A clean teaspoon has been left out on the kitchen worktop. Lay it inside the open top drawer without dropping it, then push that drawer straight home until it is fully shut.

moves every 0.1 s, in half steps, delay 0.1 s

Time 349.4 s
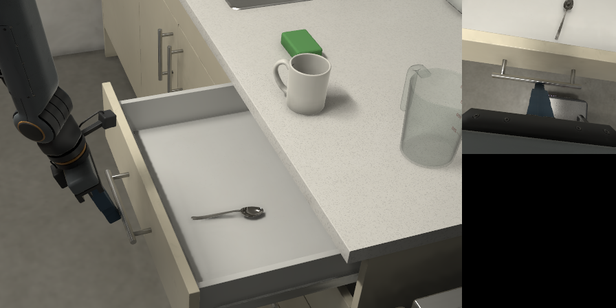C539 R458754509535593513535500406000e422588466

R577498533
R593498539503500494500
R602496544503500492500
R608496544503500490500
R608496544505500490500
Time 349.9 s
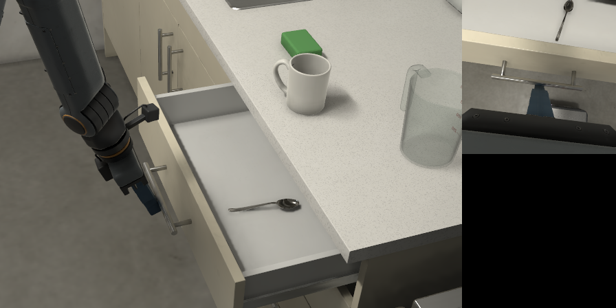C539 R479754517537592514535500406000e432592469

R604498544505500492500
R604498544503500492500
R599496541503500492500
R591496537503500492500
R577498531
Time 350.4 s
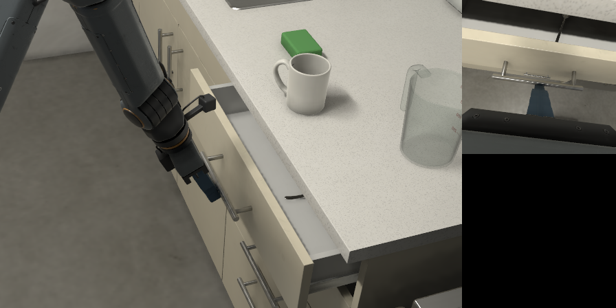C539 R506754528543589516535500406000e445599473

R566498528
R552498523
R542498518
R531498513
R523498510
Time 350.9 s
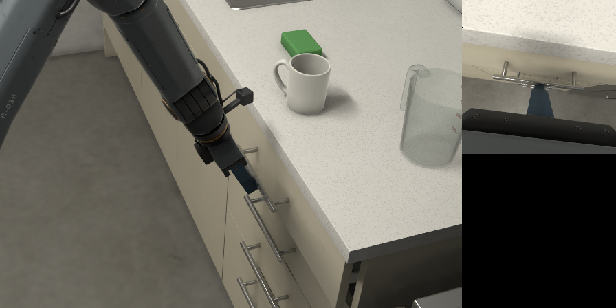C539 R523754534544588517535500406000e452605475

R516498505
R510498503
hold
hold
R500500500
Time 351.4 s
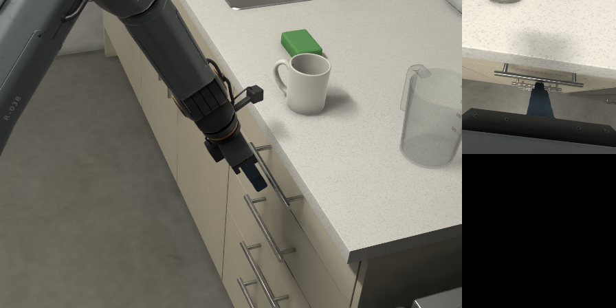C539 R527754535545588517535500406000e454606475

hold
R498500500
R486498495
R469492487500500500540
R444478477500500500540
R427466469500500500540
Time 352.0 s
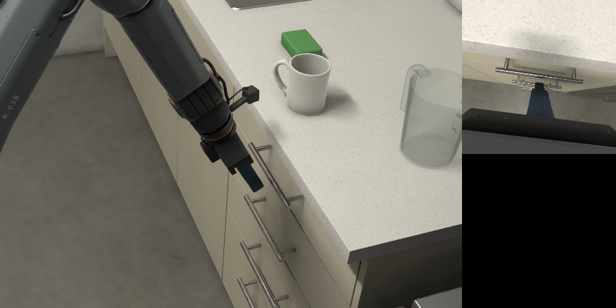C539 R524753534545588517535500406000e452604475

R426456471500500500540
R438456474500500500540
R456464482500500500540
R473478487500500500540
R488490495500500502540
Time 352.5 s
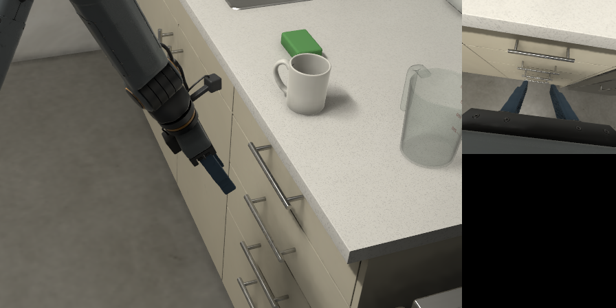C539 R507742528546587518536500407067e440593466

R496496498500500502540
R500500500500500500521
hold
hold
hold
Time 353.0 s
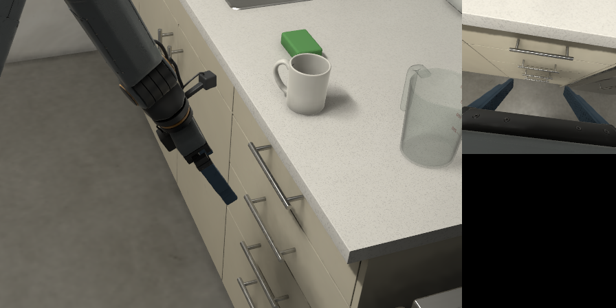C539 R506741527545587518536501407128e438592465

hold
hold
hold
hold
hold
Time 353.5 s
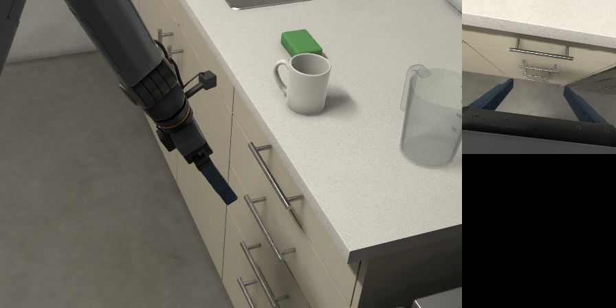C539 R506741527545587518536500407128e438592465

hold
hold
hold
hold
hold
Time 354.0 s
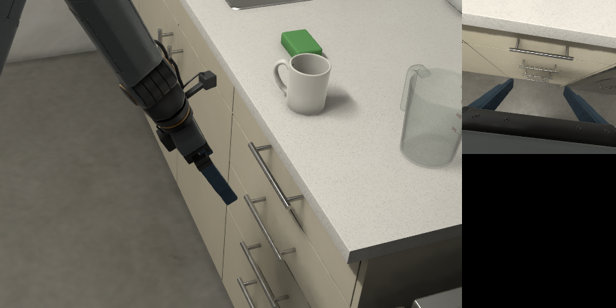C539 R506741527545587518536500407128e438592465

done
